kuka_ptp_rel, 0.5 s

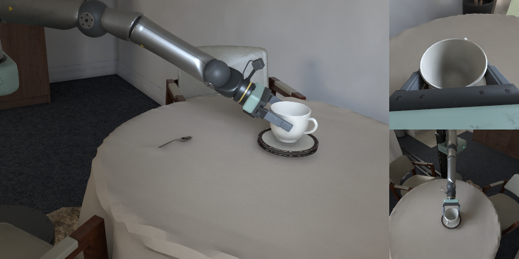R joints 46 85 -5 29 52 2 -48, 666 -681 811, 61 -66 -44, -74 -68 0, 100. Torso joints 482. Base. Camera -193 -1518 1295, 51 76 -41, 84 -55 3

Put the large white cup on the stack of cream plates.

PTP_REL {A1 -0.30, A2 1.56, A3 -1.80, A4 -1.81, A5 0.52, A6 0.71, A7 1.15}
GRIP(89.9)
